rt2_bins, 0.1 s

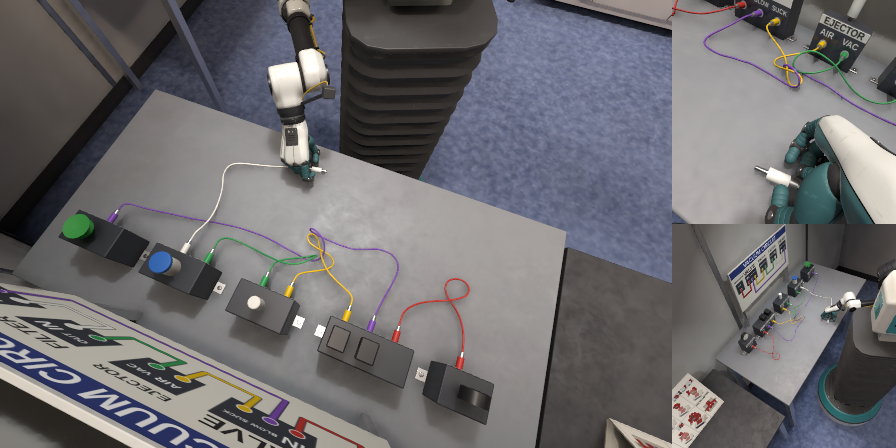R 265 -241 9, 8 34 -94, 98 -22 0, 13, tips 17 27 106, 17 67 108, 6 43 74, -10 40 66, -22 39 59. Base. Camera 684 -202 718, -35 1 -94, 3 100 0

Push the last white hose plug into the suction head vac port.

0 128 128 125 128 128 128 219 128 128 128 128 128 128 128 128 128 128 128 128 128 128 128 128 128 128
